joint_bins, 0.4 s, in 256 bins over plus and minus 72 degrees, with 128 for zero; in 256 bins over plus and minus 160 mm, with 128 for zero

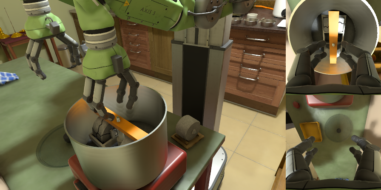R joints -5 3 81 35 105 164 118, 546 -156 312, 0 0 -100, 99 -13 0, 94, tips 18 -55 146, 18 55 147, -18 55 147, -18 -54 146. L joints -12 9 67 38 118 150 123, 565 93 269, 0 -1 -100, -99 13 0, 38, tips 18 27 147, 18 -27 147, -18 -27 147, -18 27 147. Torso joints 817. Base. Camera 801 393 535, -63 -56 -54, -61 78 -10

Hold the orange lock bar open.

128 128 128 128 128 128 128 190 128 128 128 128 128 128 128 128 128 128 128 128 128 127 127 130 129 127 129 76 128 128 128 128 128 128 128 128 128 128 128 128 128 128 128 128
